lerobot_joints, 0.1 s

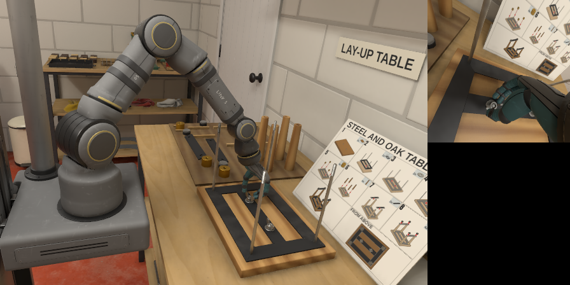R joints -31 34 -25 110 9 20 36, 495 68 58, -20 21 -96, 84 -46 -28, 22, tips 14 22 105, 20 57 105, 5 56 106. Torso joints 582. Base. Camera 90 -668 571, 32 86 -40, 95 -31 9
{"j1.pos": -31.1, "j2.pos": 33.8, "j3.pos": -24.5, "j4.pos": 110.4, "j5.pos": 8.7, "j6.pos": 20.0, "j7.pos": 35.9, "grip.pos": 27, "thumb_x.pos": 13.6, "thumb_y.pos": 22.0, "thumb_z.pos": 104.6, "index_x.pos": 19.7, "index_y.pos": 56.7, "index_z.pos": 105.5, "middle_x.pos": 5.2, "middle_y.pos": 56.3, "middle_z.pos": 105.7, "t1.pos": 582.3, "forward.pos": 0.0, "left.pos": 0.0, "turn_left.pos": 0.0}

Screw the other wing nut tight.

{"j1.pos": 0.0, "j2.pos": 29.9, "j3.pos": 5.3, "j4.pos": 108.7, "j5.pos": 9.1, "j6.pos": 21.3, "j7.pos": -11.3, "grip.pos": 28, "thumb_x.pos": 14.0, "thumb_y.pos": 21.3, "thumb_z.pos": 104.6, "index_x.pos": 19.7, "index_y.pos": 56.6, "index_z.pos": 105.5, "middle_x.pos": 5.2, "middle_y.pos": 56.9, "middle_z.pos": 105.2, "t1.pos": 582.2, "forward.pos": 0.1, "left.pos": 0.0, "turn_left.pos": 0.0}
